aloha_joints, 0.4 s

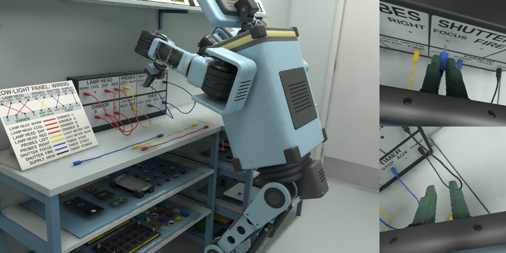R joints 149 42 -113 130 74 -88 -68, 475 -216 1090, 58 -26 -77, -43 -90 -1, 21. L joints 129 -1 -106 73 72 -70 -100, 636 -59 1045, 62 0 -79, 0 -100 0, 11. Torso joints 436. Base. Camera -550 1263 1338, 55 -79 -27, -81 -58 5
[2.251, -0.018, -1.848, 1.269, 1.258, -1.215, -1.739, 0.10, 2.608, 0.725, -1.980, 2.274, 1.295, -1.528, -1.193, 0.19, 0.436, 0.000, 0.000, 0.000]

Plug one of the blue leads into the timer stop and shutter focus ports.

[2.238, -0.034, -1.844, 1.211, 1.264, -1.204, -1.780, 0.00, 2.608, 0.725, -1.980, 2.274, 1.294, -1.528, -1.193, 0.19, 0.436, 0.000, 0.000, 0.000]
